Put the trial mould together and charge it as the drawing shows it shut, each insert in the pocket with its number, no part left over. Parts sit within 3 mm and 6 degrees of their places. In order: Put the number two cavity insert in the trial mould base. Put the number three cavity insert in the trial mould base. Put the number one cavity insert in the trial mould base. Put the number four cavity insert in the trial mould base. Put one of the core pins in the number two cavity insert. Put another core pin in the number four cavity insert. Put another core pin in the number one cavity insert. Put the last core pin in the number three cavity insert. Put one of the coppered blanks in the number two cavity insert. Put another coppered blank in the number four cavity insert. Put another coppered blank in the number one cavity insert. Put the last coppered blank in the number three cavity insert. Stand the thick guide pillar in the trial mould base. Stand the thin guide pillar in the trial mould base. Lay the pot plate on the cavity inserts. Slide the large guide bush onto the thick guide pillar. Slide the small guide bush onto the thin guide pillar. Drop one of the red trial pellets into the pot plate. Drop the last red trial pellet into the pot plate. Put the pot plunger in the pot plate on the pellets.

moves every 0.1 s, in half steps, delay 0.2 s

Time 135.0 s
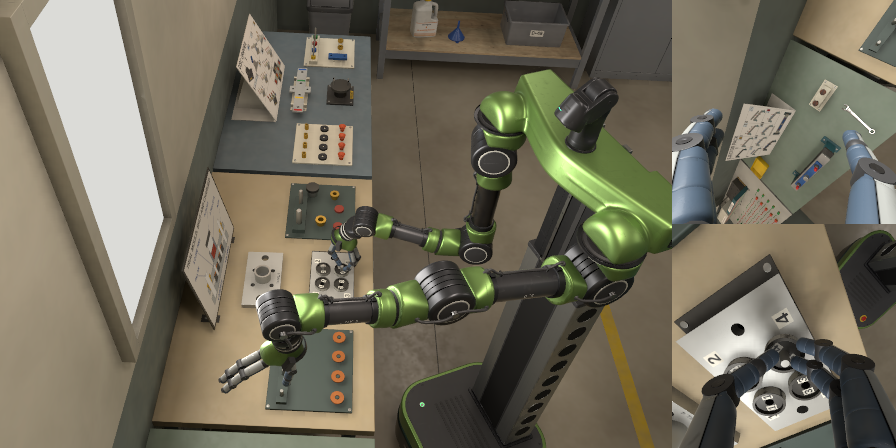C547 R522915589502600493589495455018t500485645i512523647m488516648e622865572 L471803417453587486581549532126t500575645i512426647m488426647e566758443

R503494499i500496500m500501499
R503486499i500497500
R499476493
R491468479
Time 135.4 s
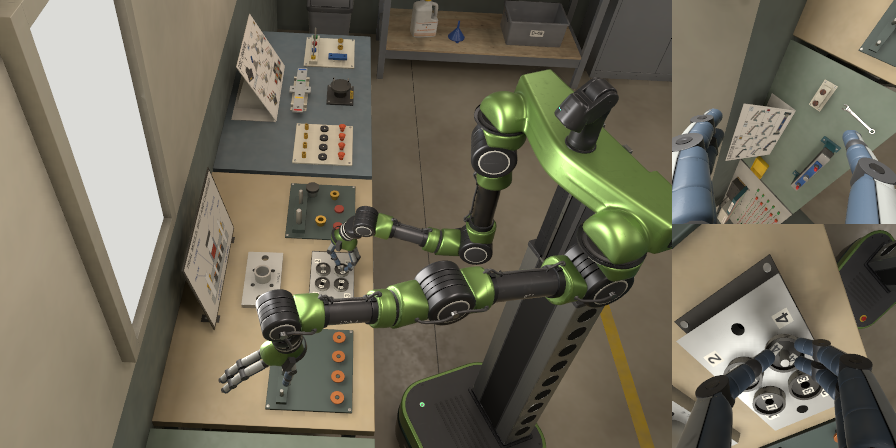C547 R522914589502600493589495455021t500481645i512519647m488518646e622865572 L471803417453587486581549532126t500575645i512426647m488426647e566758443

R481468452
R468472422
R459478399502500501500
R451480387
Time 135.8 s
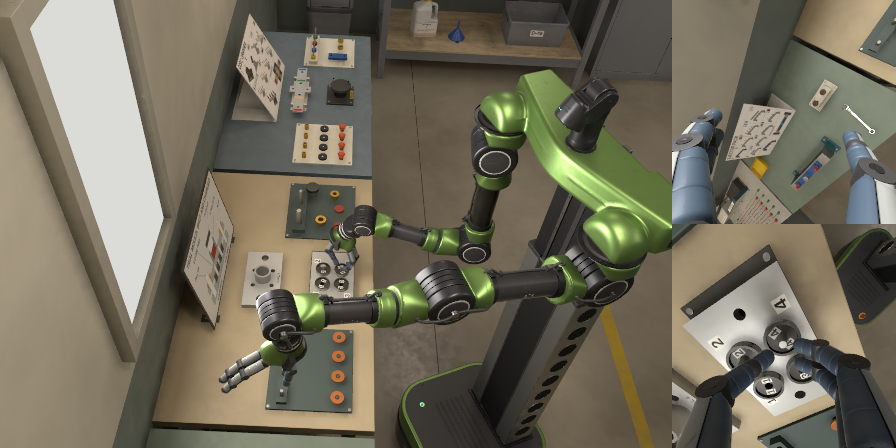C547 R519909583502600493589496455021t500481645i512518647m488518646e620865573 L471803417453587486581549532126t500575645i512426647m488426647e566758443

R450484382502500501500
R449486379502500501500
R449490379
R449492379502500501500
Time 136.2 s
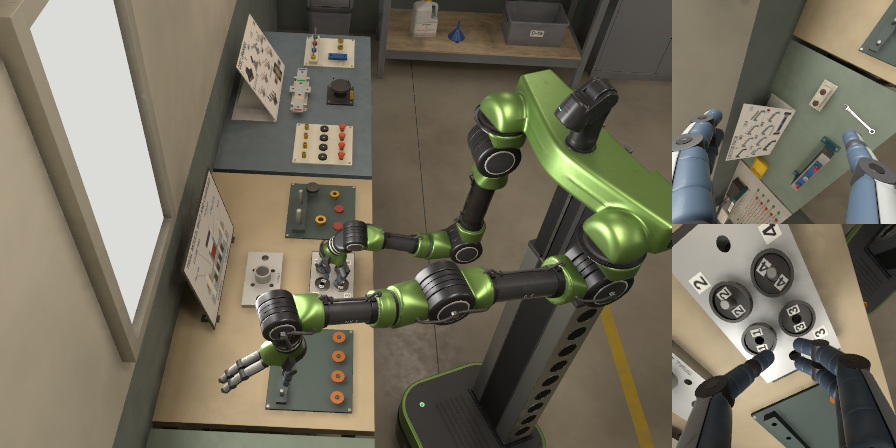C547 R511906563501600495589497455021t500481645i512518647m488518646e610865572 L471803416453587486581549532126t500575645i512426647m488426647e566758443

R449492379
R449494379502500501500
R447496378
R447500378502500501500
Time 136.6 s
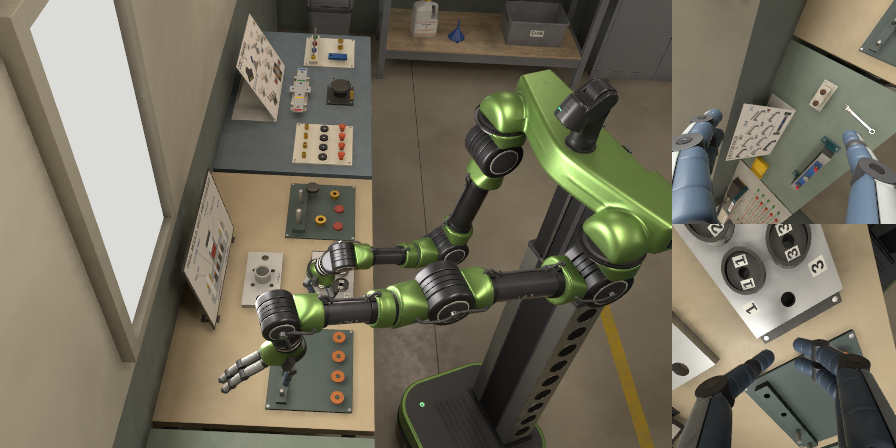C547 R503905545501600496589497455021t500481645i512518647m488518646e600864568 L471803416453587486581549532126t500575645i512426647m488426647e566758443

R449500379
R450502380502500501500
R450504380
R449506379501500503500
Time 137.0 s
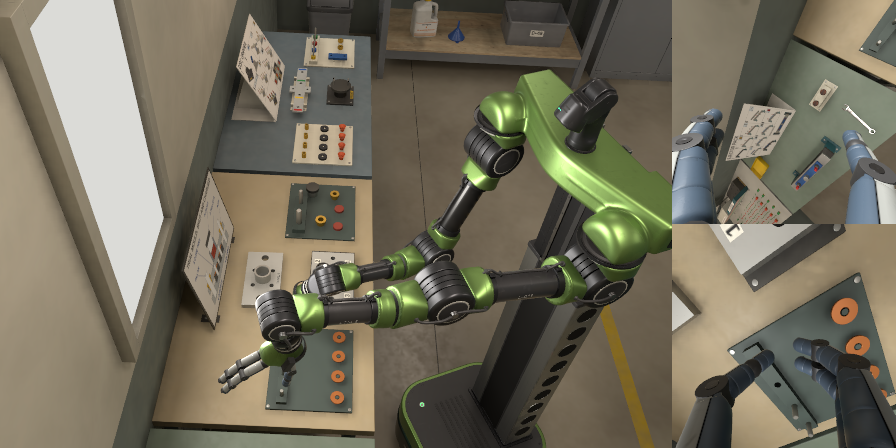C547 R492906522501600498589498455021t500481645i512518647m488518646e584858556 L471803416453587486581549532126t500575645i512426647m488426647e566758443

R450506382501500503500
R453506388503500504500
R461508407
R472510431
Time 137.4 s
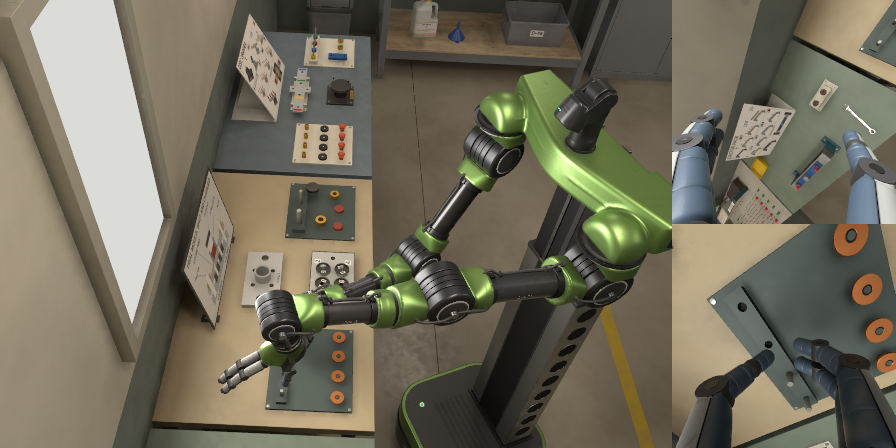C547 R484907504501600499589499455021t500481645i512518647m488518646e574851546 L471803416453587486581549532126t500575645i512426647m488426647e566758443

R483512456
R492510477
R498508492
hold
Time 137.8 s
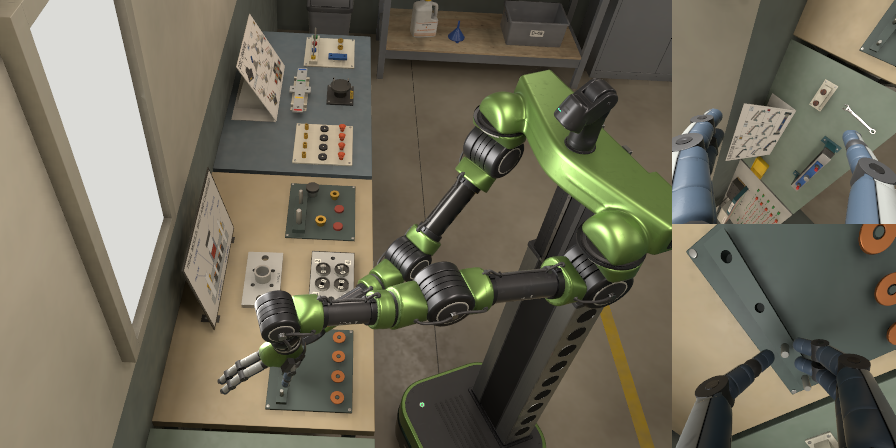C547 R479910492500600500589500455021t500481645i512518647m488518646e564840535 L471803416453587486581549532126t500575645i512426647m488426647e566757443

hold
hold
hold
hold
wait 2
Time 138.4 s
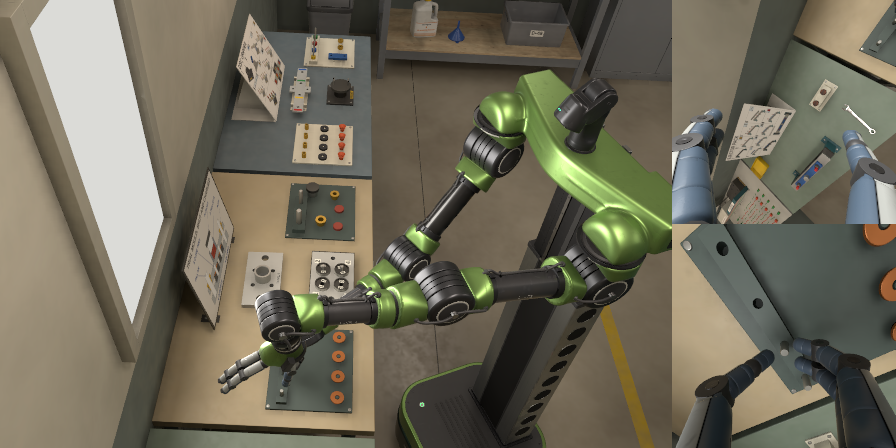C547 R479910491499600500589500455021t500481645i512518647m488518646e564839535 L471803416453587486581549532126t500575645i512426647m488426647e566757443

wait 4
R503510504
R503522504501500498500
R503528504
R502526501
R502518501
R503512502
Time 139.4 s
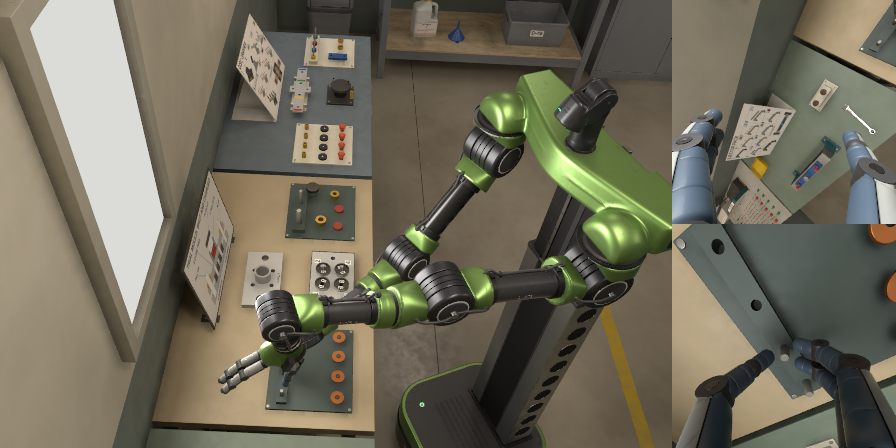C547 R479914492500600500589500455021t500481645i512518647m488518646e562838534 L471803416453587486581549532126t500575645i512426647m488426647e566758443

R503506502
hold
hold
hold
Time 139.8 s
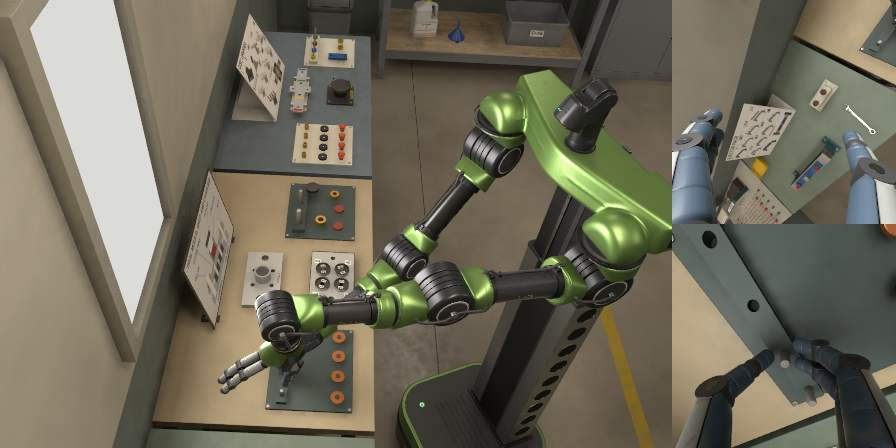C547 R479917492500600500589500455021t500481645i512518647m488518646e562837533 L471803416453587486581549532126t500575645i512426647m488426647e566757443

Rt500505501m500497501
hold
Rt500505500m500497501
Rt500505499m500496500
Rm500496500
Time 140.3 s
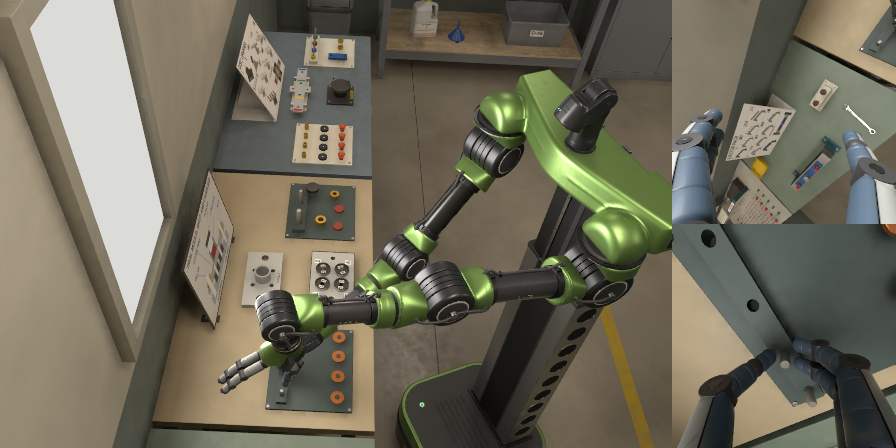C547 R479917491500600500589500455016t500485646i512518647m488516647e562837533 L471803416453587486581549532126t500575645i512426647m488426647e566757443

Rm500495500
Rm500495500
Rt500502500m500495499
Rt500503500m500493498
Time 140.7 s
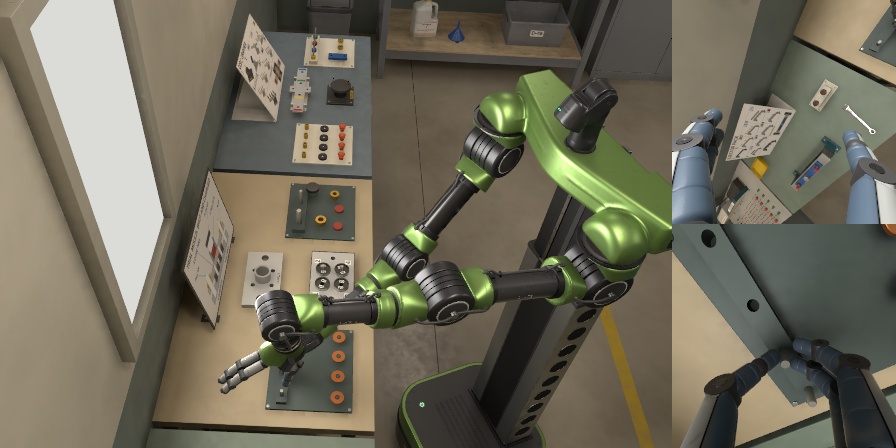C547 R479917491500600500589500455010t500488645i512518647m488513648e562837533 L471803416453587486581549532126t500575645i512426647m488426647e566757443

Rt500504500m500492497
Rt500505499
Rt500506498m500492497
Rt500506497
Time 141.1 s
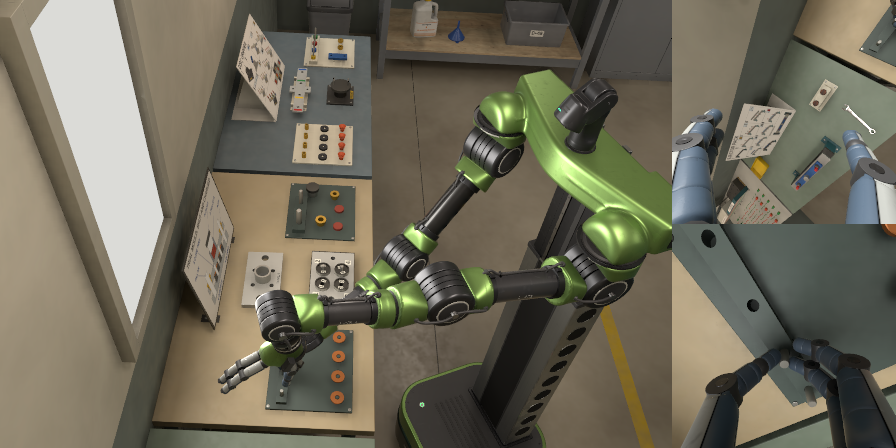C547 R479917491500600500589500455009t500488646i512518647m488511648e562837533 L471803416453587486581549532126t500575645i512426647m488426647e566757443

hold
R503486502
R503466502
R506450510
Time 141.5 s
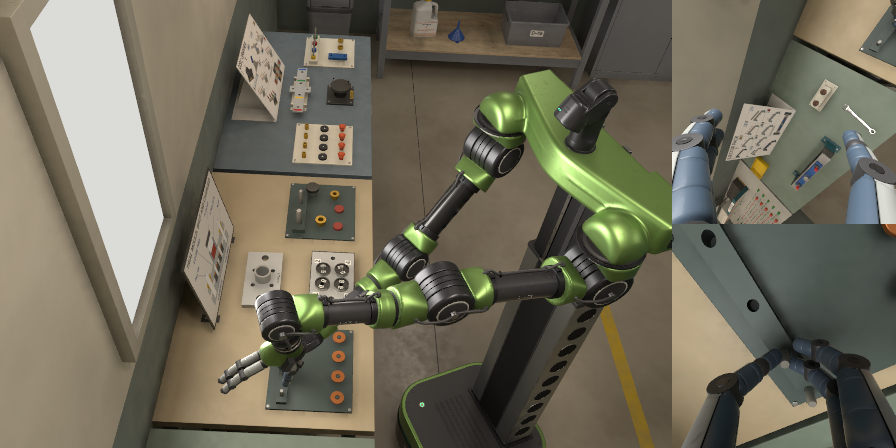C547 R479917491500600500589500455008t500489646i512518647m488511648e562837533 L471803416453587486581549532126t500575645i512426647m488426647e566758443

R510446526500498500500
R519452552
R530462586500496500500
R538470611
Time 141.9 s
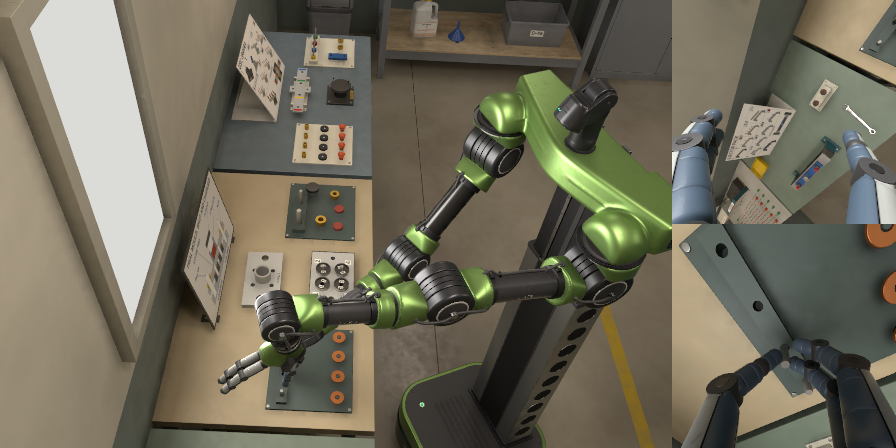C547 R479909494500600500589500455008t500490645i512518647m488511648e566842537 L471803416453587486581549532126t500575645i512426647m488426647e566757443

R543476623500496500500
R545480629500496500500
R545484629
R546490629500496500500
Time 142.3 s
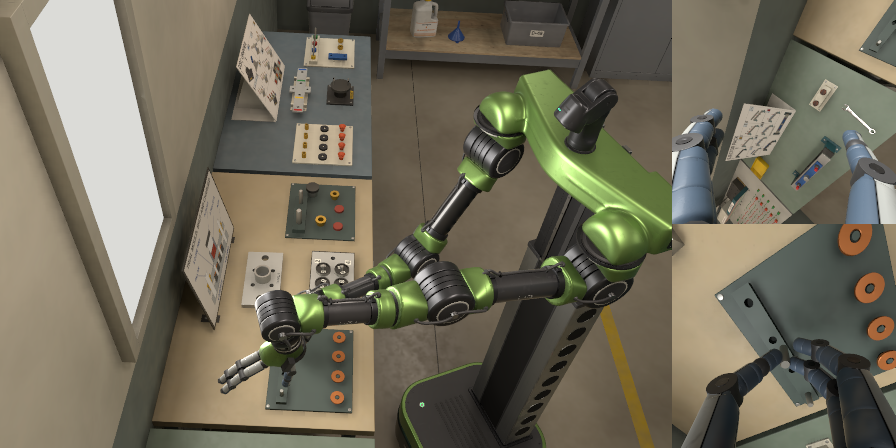C547 R484905509500600500590500456008t500490645i512518647m488511648e574851547 L471803416453587486581549532126t500575645i512426647m488426647e566757443

R546494629
R546498629501496498500
R545500629503496499500
R545502629503496499500
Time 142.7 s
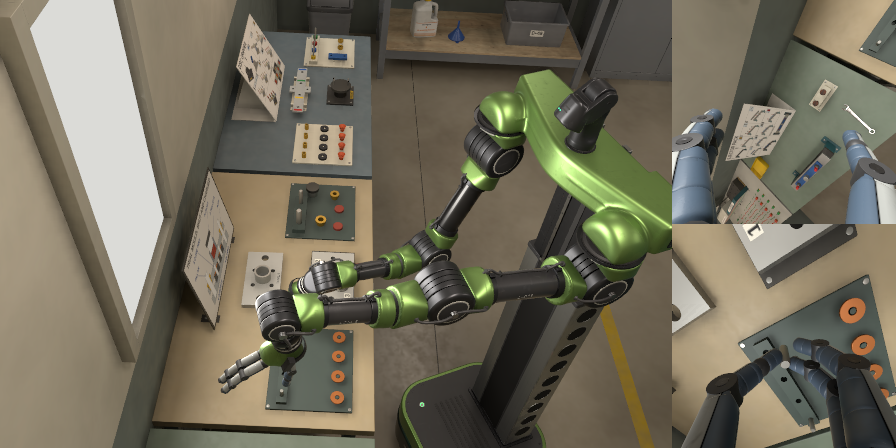C547 R492903531500600499591500459008t500490645i512518647m488511648e586859560 L471803416453587486581549532126t500575645i512426647m488426647e566758443

R545506629502496501500
R544508626500496500500
R544510621500496500500
R536512603
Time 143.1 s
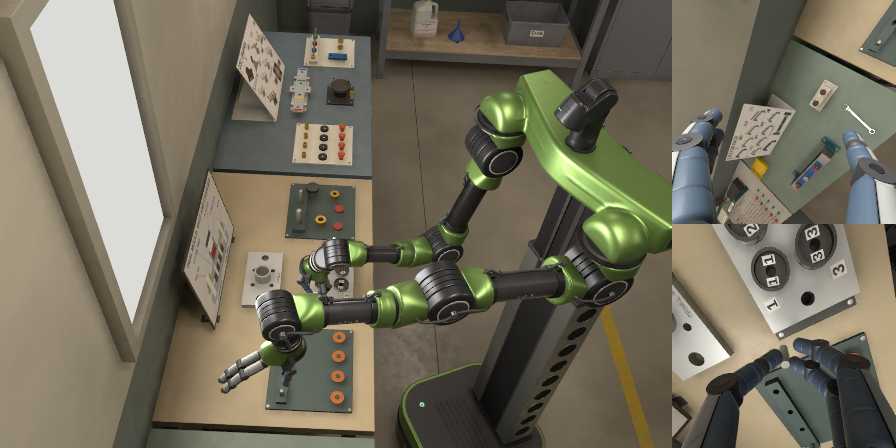C547 R500904556500600500592500461008t500490645i512518647m488511648e600864570 L471803416453587486581549532126t500575645i512426647m488426647e566758443

R529516578
R518516549
R511516525
R506512510
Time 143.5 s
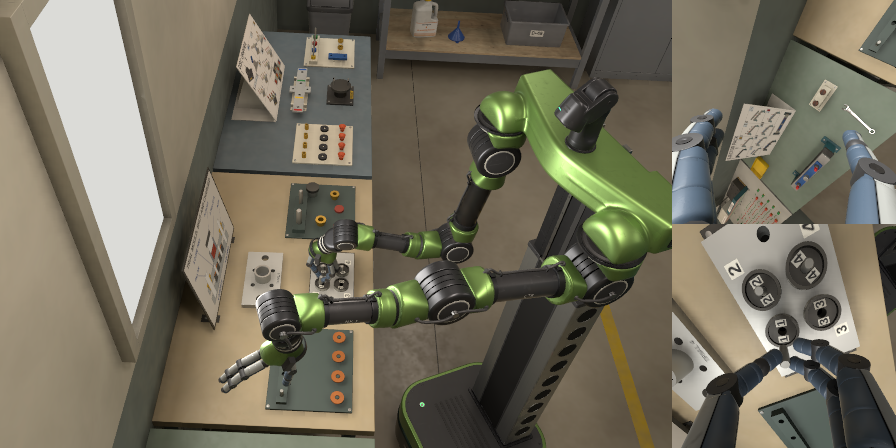C547 R505906571500600500593500462008t500490645i512518647m488511648e606865572 L471803417453587486581549532126t500575645i512426647m488426647e566758443

R503506502
hold
hold
hold
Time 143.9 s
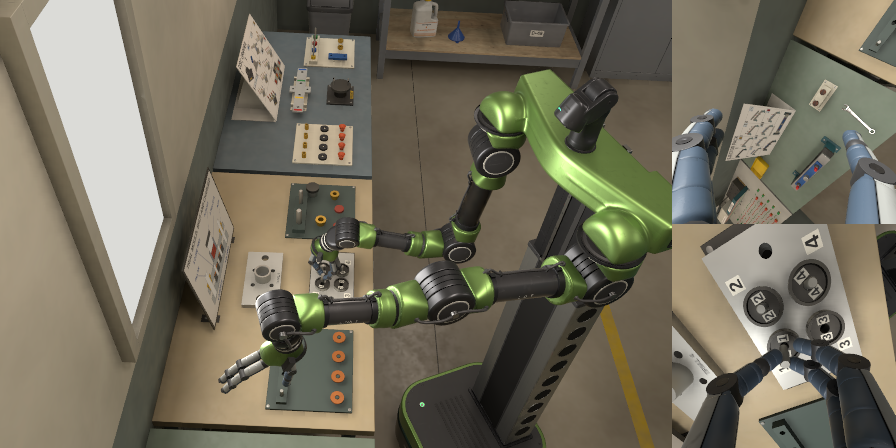C547 R506908574500600500593500462008t500490645i512518647m488511648e608865573 L471803416453587486581549532126t500575645i512426647m488426647e566758443

R502498501500498500500
hold
hold
hold
hold
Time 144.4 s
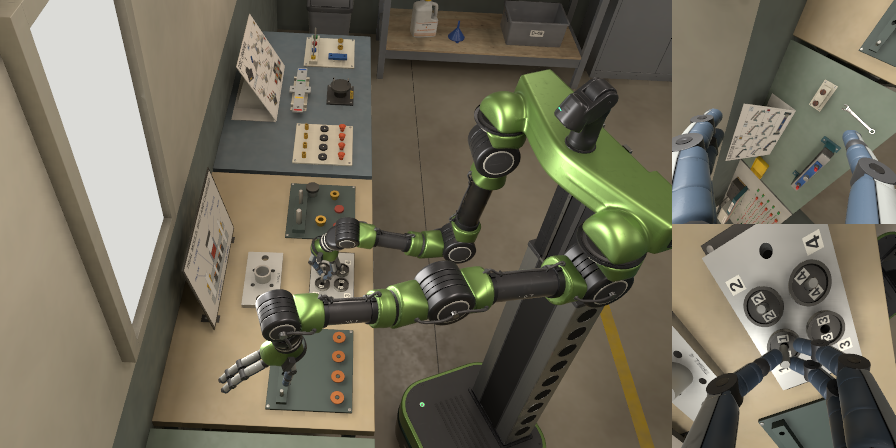C547 R506908574500600500593500463008t500490645i512518647m488511648e608865573 L471803416453587486581549532126t500575645i512426647m488426647e566758443

hold
hold
R501498498
hold
hold
R503498499
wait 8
R502500501497500498500
R500504500492500493500
R499508502491500492500
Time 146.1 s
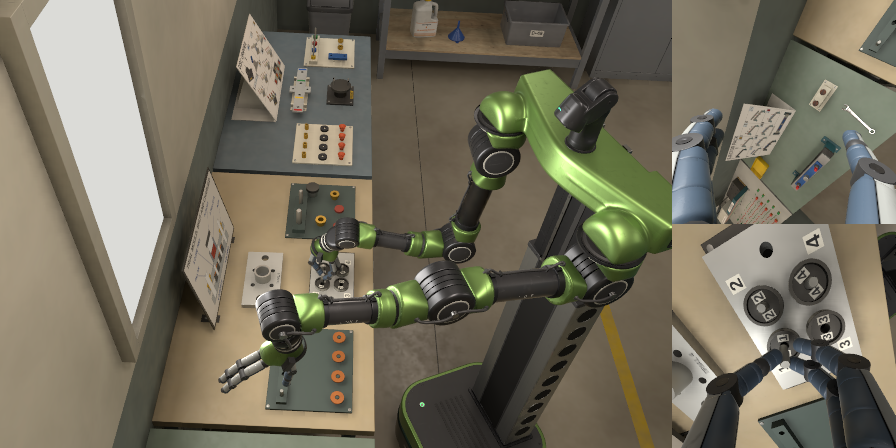C547 R506908574500600500593500463008t500490645i512518647m488511648e608865573 L471803416453587486581549532126t500575645i512426647m488426647e566758443

R500510500492500493500
R503508499
R503504499
R503504499
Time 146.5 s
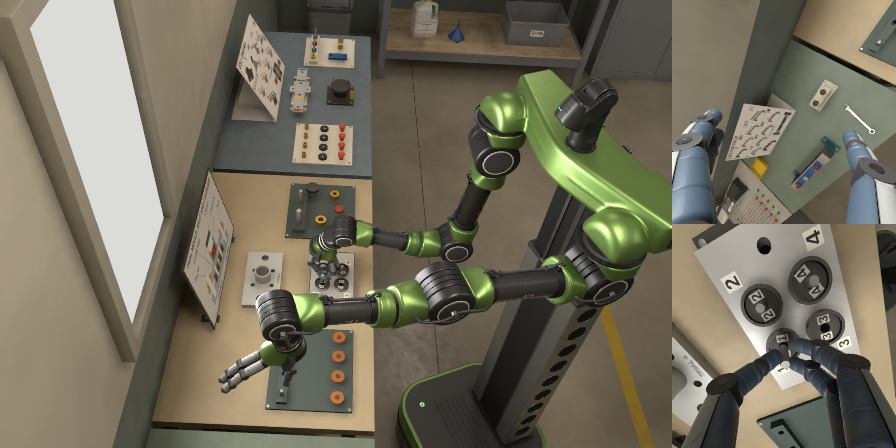C547 R506909574504600496593495463008t500490645i512518647m488511648e606865573 L471803416453587486581549532126t500575645i512426647m488426647e566758443

R502504501
R502506501
R502508501
R503510499
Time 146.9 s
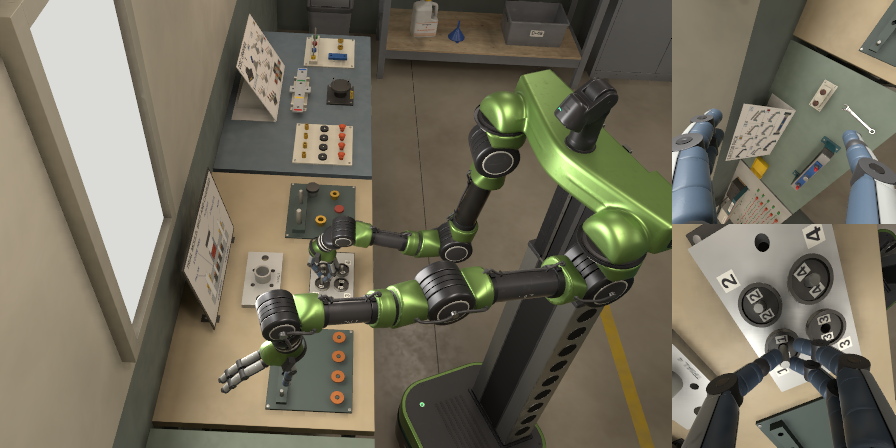C547 R506911574504600495593494463008t500490645i512518647m488511648e606865573 L471803416453587486581549532126t500575645i512426647m488426647e566758443

R503512499
R503512499
R502512501
R502510501
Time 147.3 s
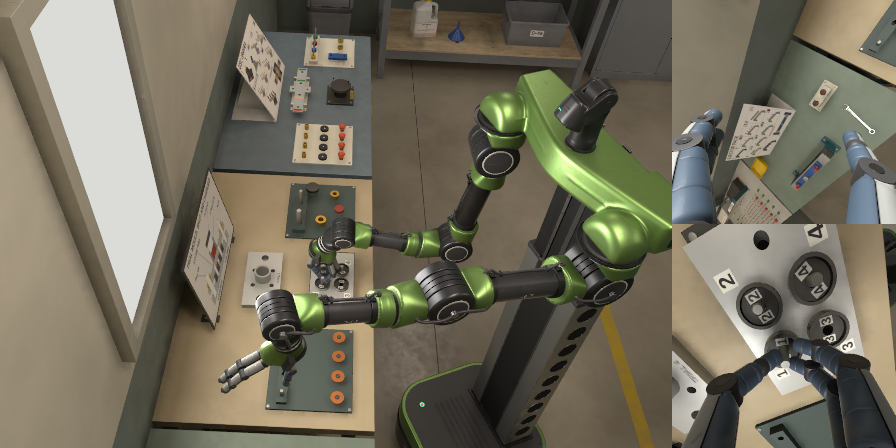C547 R506912574505600495593494463008t500490645i512518647m488511648e606865573 L471803416453587486581549532126t500575645i512426647m488426647e566758443

hold
hold
hold
R503498499t500499500m500497499
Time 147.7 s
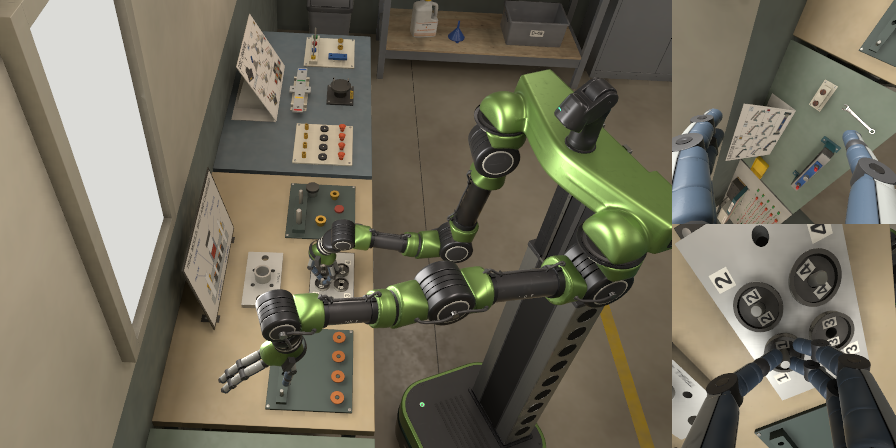C547 R506915574505600495593494463008t500490645i512518647m488511648e606865573 L471803416453587486581549532126t500575645i512426647m488426647e566758443

Rt500499500m500499500
Ri500501500m500501500
Rt500499500i500503500m500502500
Rt500498500i500504500m500503500
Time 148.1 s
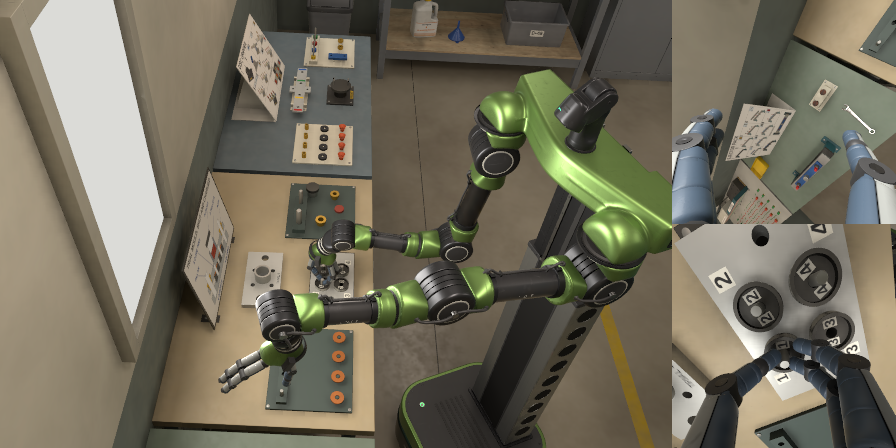C547 R506915574504600495593494463010t500488646i512518647m488511648e606865573 L471803416453587486581549532126t500575645i512426647m488426647e566758443

Rt500496500i500505500m500504500
Rt500494500i500503500m500506499
Ri500499500
Rt500496500i500496500m500502499
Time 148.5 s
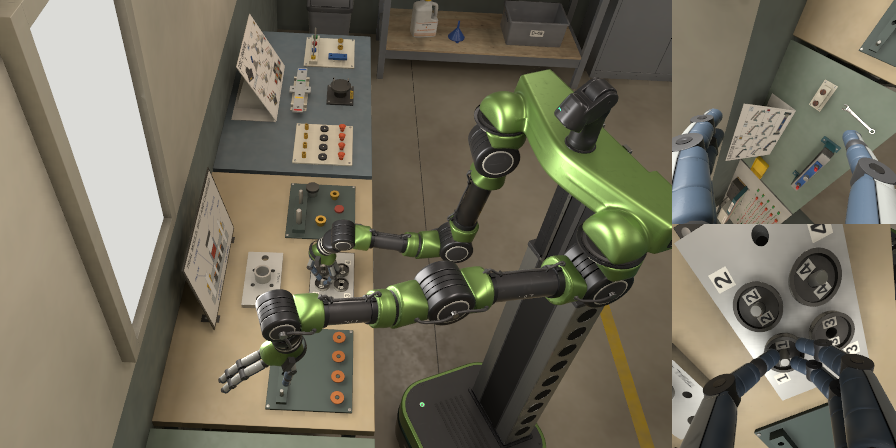C547 R506914574504600495593494463017t500485646i512523647m488515648e606865573 L471803416453587486581549532126t500575645i512426647m488426647e566758443

R502494501t500497500i500495500
R502484501
R499474490
R494468474500496500500
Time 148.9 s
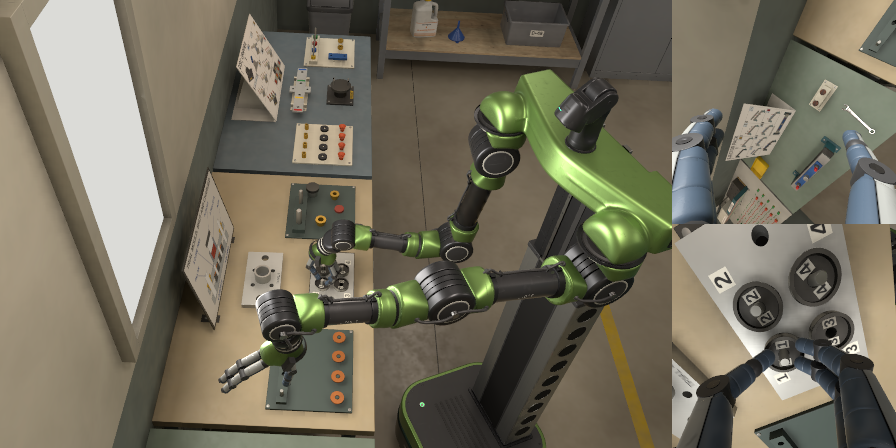C547 R506914574504600495593494463021t500481646i512519647m488518647e606865573 L471803416453587486581549532126t500575645i512426647m488426647e566758443

R486468444502490501500t500501500
R477470411501484503500
R468476386501480503500
R465482370501478503500
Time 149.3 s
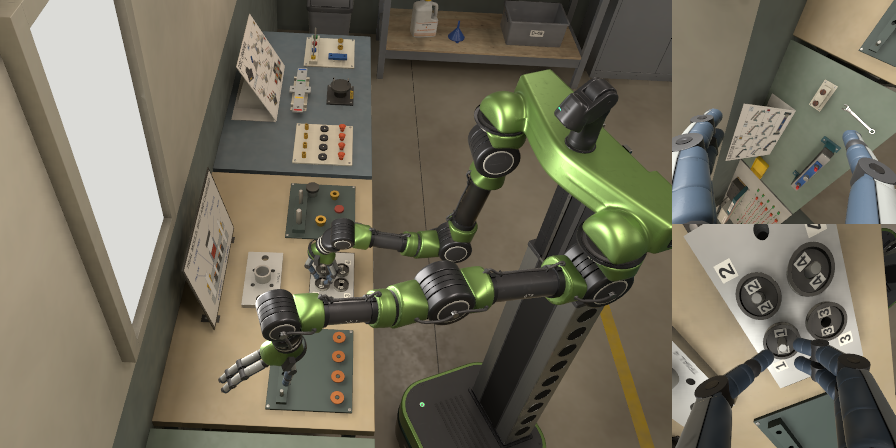C547 R504909569504600496594495466021t500481646i512518647m488518647e603864572 L471803417453587486581549532126t500575645i512426647m488426647e566758443

R463484366501476503500
R464486365501476503500
R464490365499476502500
R466492366499476502500
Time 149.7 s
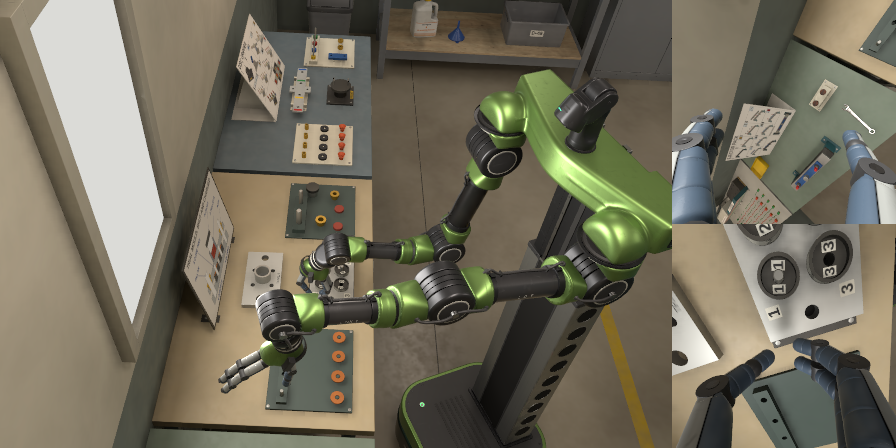C547 R498906547503600497598496479020t500481646i512518647m488518647e595863567 L471803416453587486581549532126t500575645i512426647m488426647e566758443

R466494366501476503500
R464496365500476504500
R464500365500478504500
R463502366499476502500
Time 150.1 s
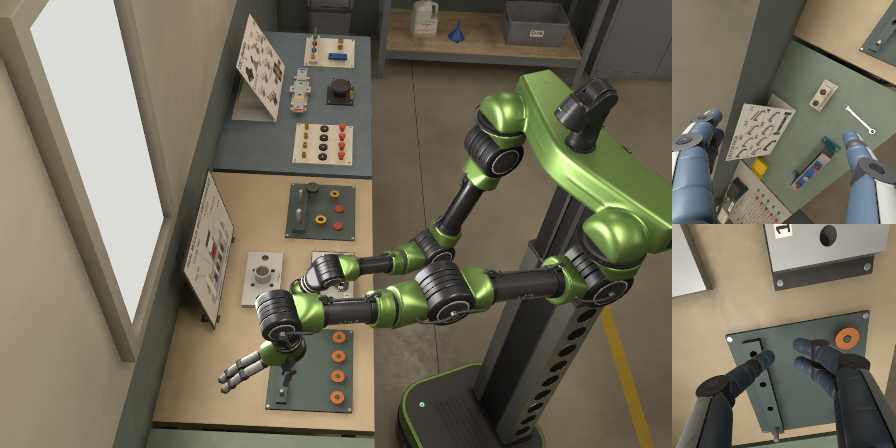C547 R491905524503600499600497493020t500481646i512518647m488518647e585859558 L471803416453587486581549532126t500575645i512426647m488426647e566758443

R463504366501476503500
R463504366501476503500
R464506369501478503500
R466508373501478503500
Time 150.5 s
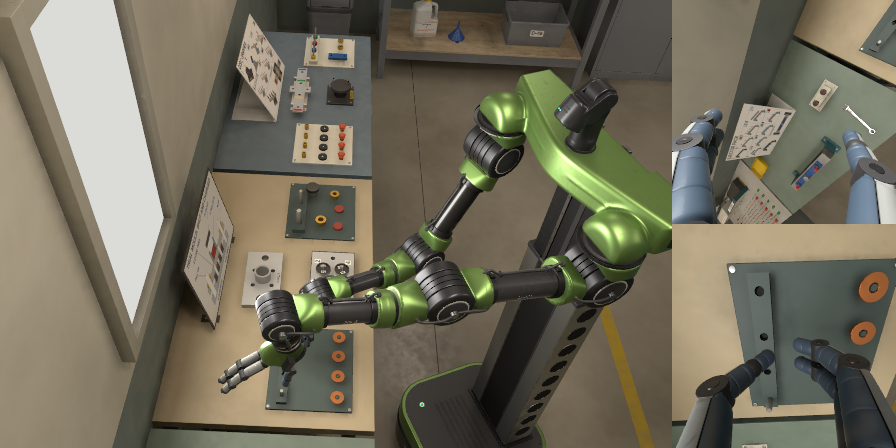C547 R485906504502600499600498505020t500481646i512518647m488518647e577853550 L471803416453587486581549532126t500575645i512426647m488426647e566758443

R472510390499480502500
R479510415498484503500
R487512446
R492512473499494502500
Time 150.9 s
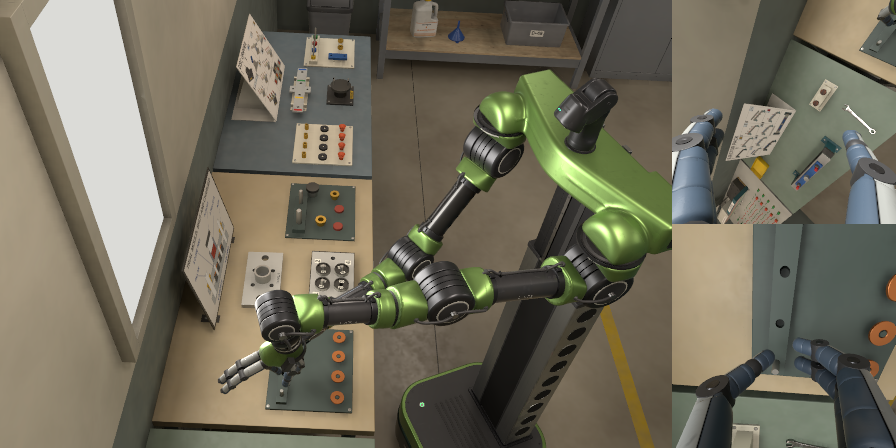C547 R479908480501600501598499519020t500481646i512518647m488518647e564839534 L471803416453587486581549532126t500575645i512426647m488426647e566758443

R499510490
R501504498
hold
hold
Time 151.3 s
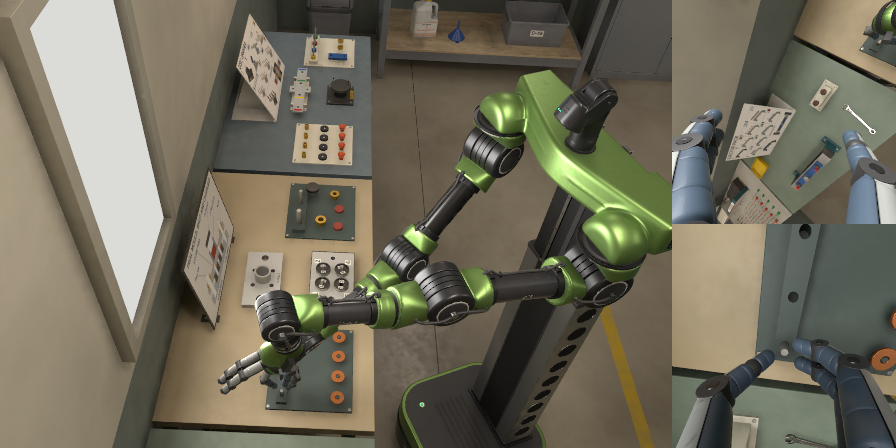C547 R477910474500600501597500523020t500481646i512518647m488518647e561834530 L471803416453587486581549532126t500575645i512426647m488426647e566757443

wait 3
R504496505
R503496506
hold
R503498504
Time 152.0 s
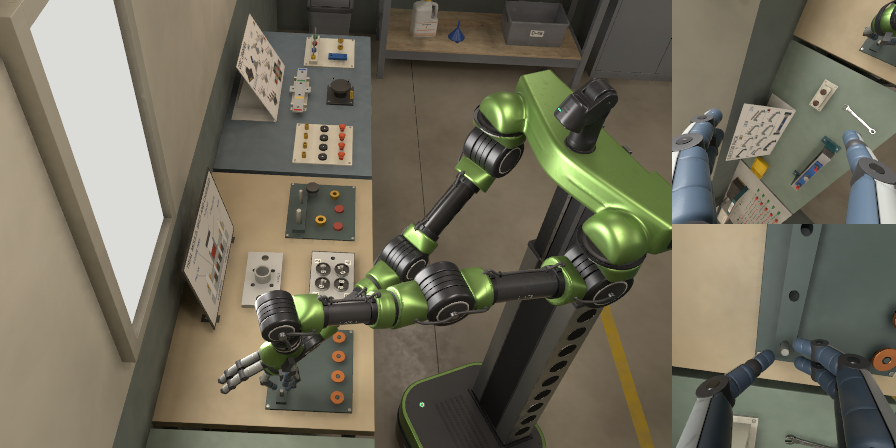C547 R477911474500600500597500523020t500481646i512518647m488518647e561835531 L471803416453587486581549532126t500575645i512426647m488426647e566757443

hold
hold
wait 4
R502508501
R502520501
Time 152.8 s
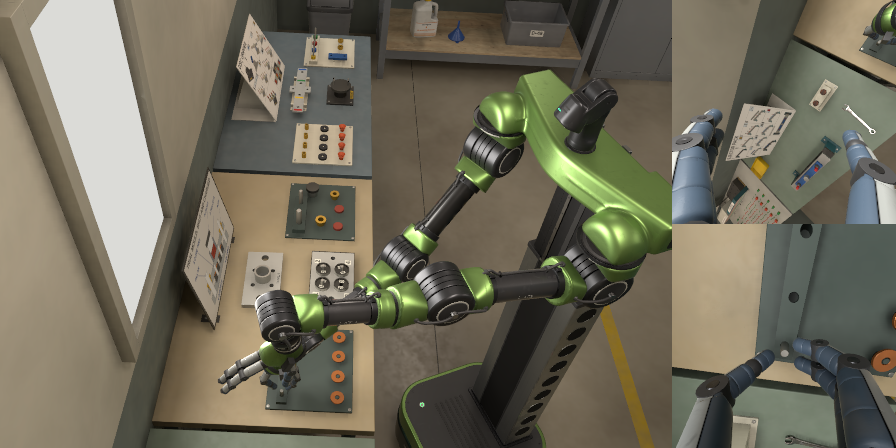C547 R477911475500600500597500523020t500481646i512518647m488518647e561835531 L471803416453587486581549532126t500575645i512426647m488426647e566757443

R502526501
R503524502
R503520502
R505514503
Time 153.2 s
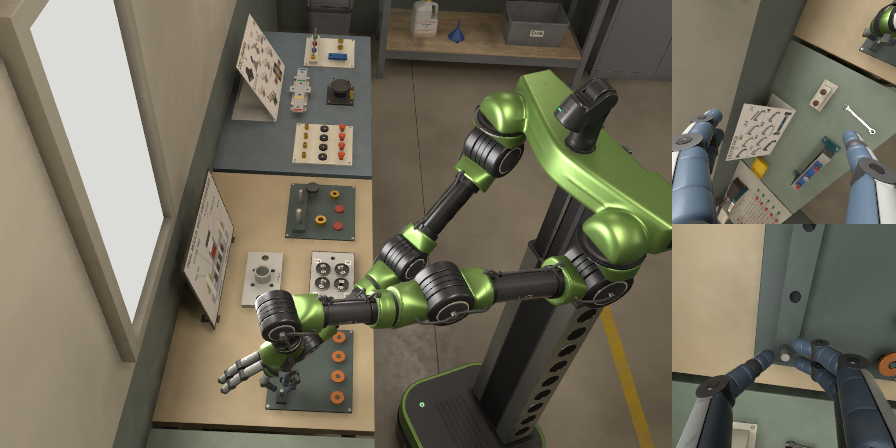C547 R477915474500600500597500523020t500481646i512518647m488518647e560832529 L471803416453587486581549532126t500575645i512426647m488426647e566757443

hold
hold
hold
hold
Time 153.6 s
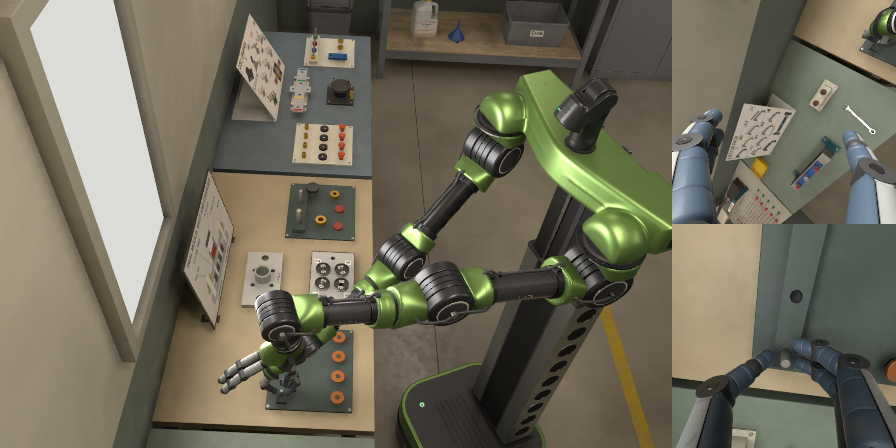C547 R477917474500600500597500523020t500481646i512518647m488518647e559831529 L471803416453587486581549532126t500575645i512426647m488426647e566757443

hold
Rt500505501m500496501
hold
Rt500506500
Rt500505499m500495499
Rm500494499
Rm500494499
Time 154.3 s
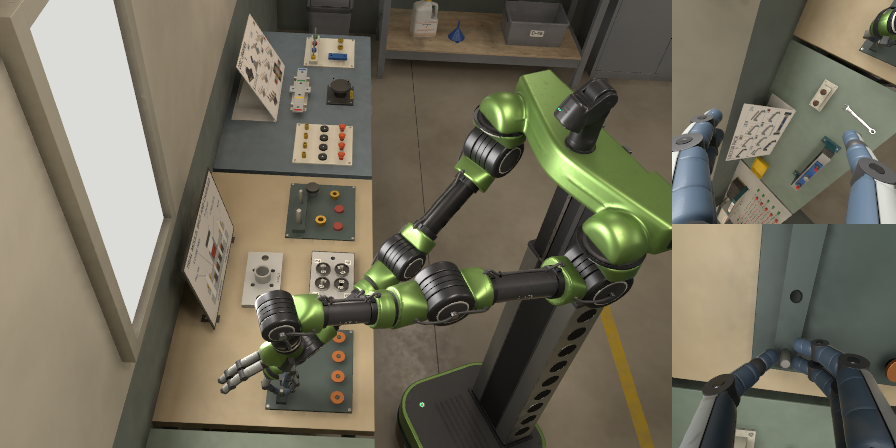C547 R477917474500600500597500523014t500486646i512518647m488515648e559831529 L471803416453587486581549532126t500575645i512426647m488426647e566757443

Rm500494499
Rt500503499m500494498
Rt500504499m500493497
Rt500505499m500492497
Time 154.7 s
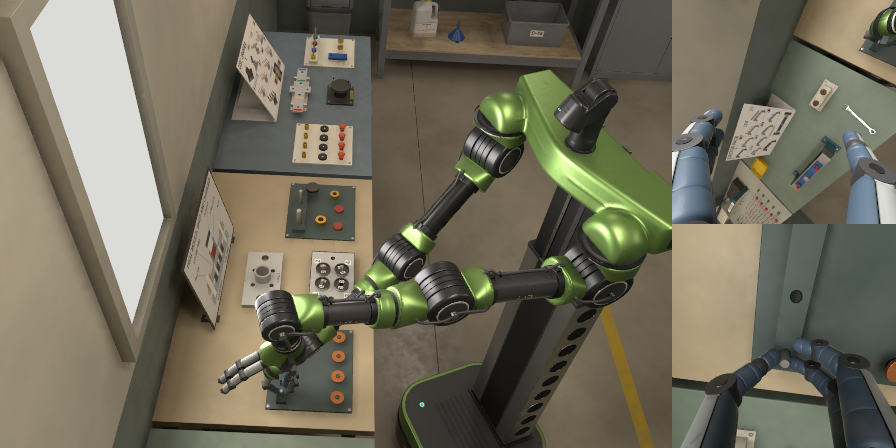C547 R477917474500600500597500523010t500488646i512518647m488511648e559831529 L471803416453587486581549532126t500575645i512426647m488426647e566757443

Rt500506498
Rt500507498m500492497
hold
hold
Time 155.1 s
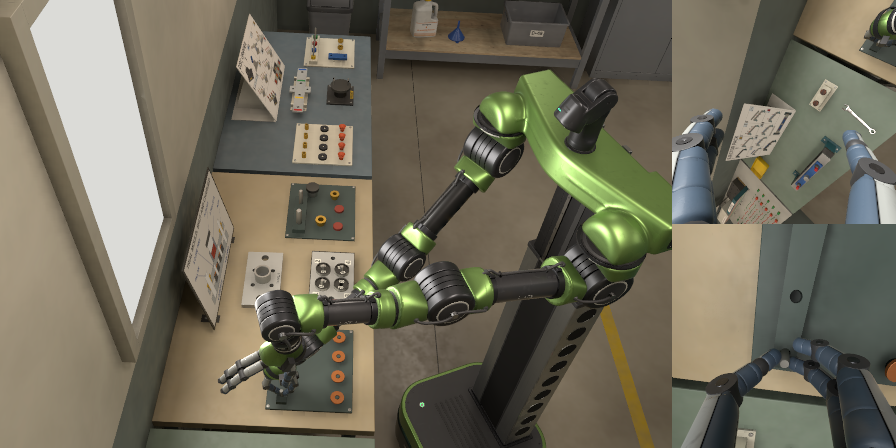C547 R477917474500600500597500523008t500489646i512518647m488511648e559831529 L471803416453587486581549532126t500575645i512426647m488426647e566757443

hold
hold
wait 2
R505474503
R506454506499502502500
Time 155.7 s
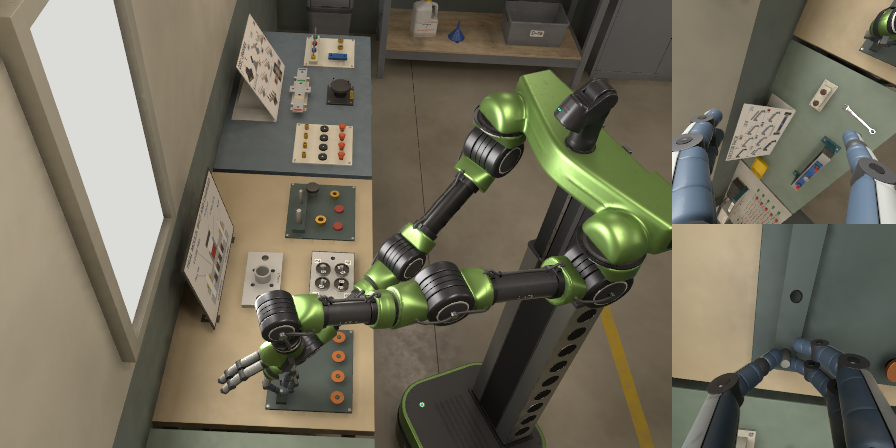C547 R477917474500600500597500523008t500490646i512518647m488511648e559831529 L471803416453587486581549532126t500575645i512426647m488426647e566757443

R511444518499506502500
R519450536500510500500
R533460567500518500500
R544466594500526500500
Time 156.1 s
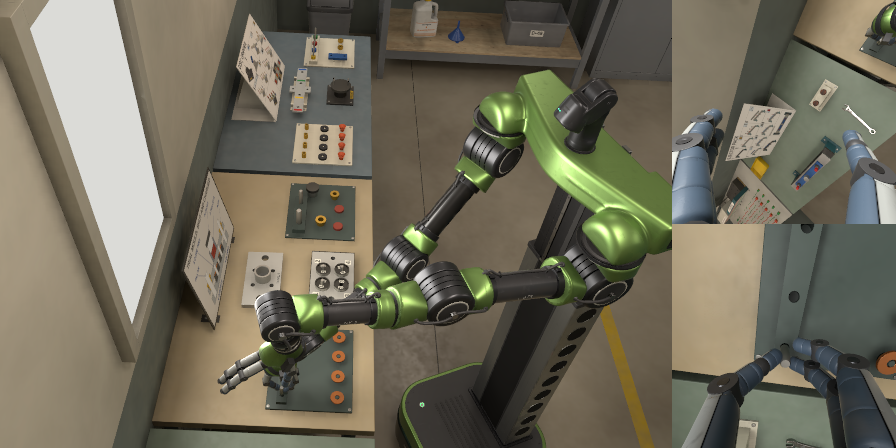C547 R478910476499600500598501521008t500490646i512518647m488511648e564838533 L471803416453587486581549532126t500575645i512426647m488426647e566757443

R553474613501534498500
R557478619501536498500
R559482623501538498500
R559486623500538500500
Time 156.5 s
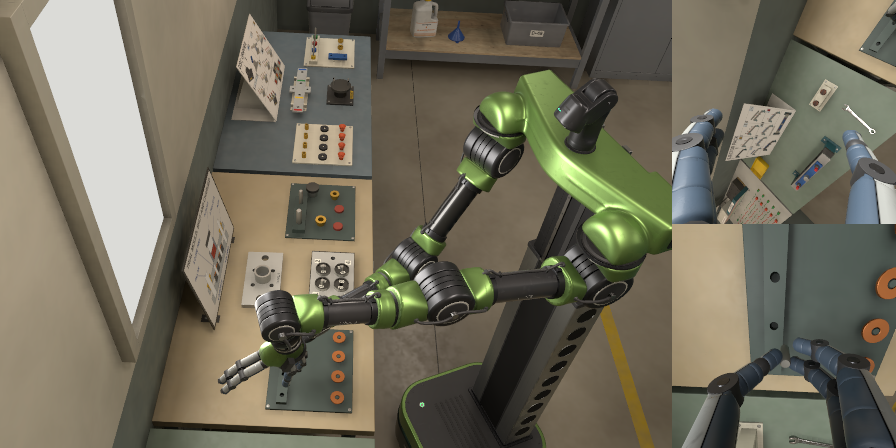C547 R483905488499600500600501509008t500490646i512518647m488511648e572848541 L471803416453587486581549532126t500575645i512426647m488426647e566757443

R559490623501538498500
R558492625501538498500
R556496624501538498500
R556498624501538498500
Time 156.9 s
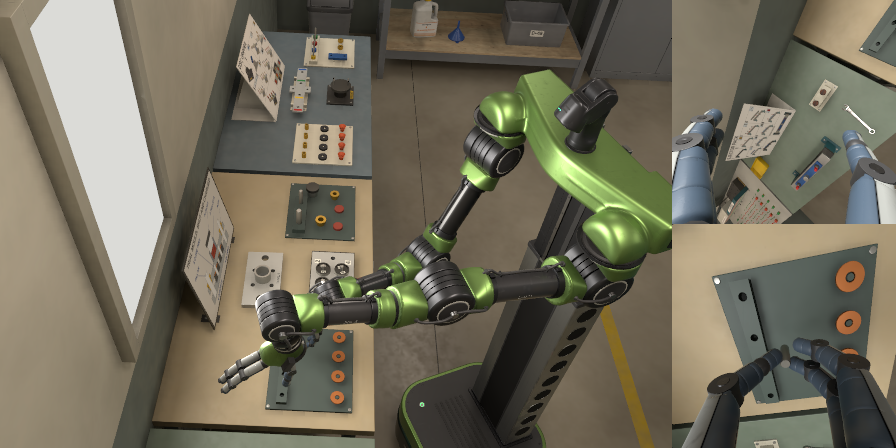C547 R494903511499600499599500484008t500490646i512518647m488511648e587859556 L471803416453587486581549532126t500575645i512426647m488426647e566758443

R556500624501538498500
R559502623503538499500
R559504623503538499500
R557506622502538501500
